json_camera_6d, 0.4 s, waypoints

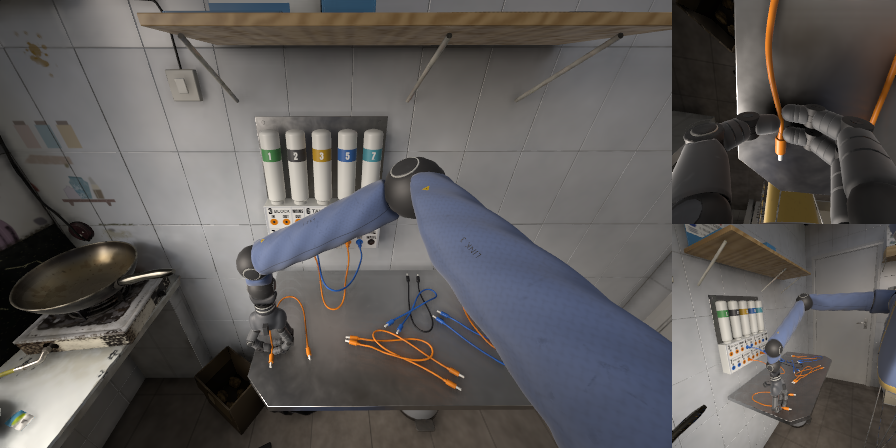R -204 408 811, 1 90 44, 99 -6 9, 2, tips 0 -16 159, 15 7 160, -15 10 160. Base. Head 7 31. Camera 770, 0 -86 -52
{"arm": {"position": [-0.204, 0.408, 0.811], "rotation": [-0.110, -0.440, 0.891, 0.994, -0.062, 0.092], "gripper": 0.002, "thumb": [0.000, -0.016, 0.159], "index": [0.015, 0.007, 0.160], "middle": [-0.015, 0.010, 0.160]}, "base": [0.000, 0.000, 0.000], "head": [0.130, 0.537]}

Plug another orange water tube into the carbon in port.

{"arm": {"position": [-0.204, 0.403, 0.807], "rotation": [-0.111, -0.436, 0.893, 0.994, -0.063, 0.093], "gripper": 0.000, "thumb": [0.000, -0.012, 0.157], "index": [0.015, 0.005, 0.159], "middle": [-0.015, 0.007, 0.159]}, "base": [0.000, 0.000, 0.000], "head": [0.129, 0.538]}
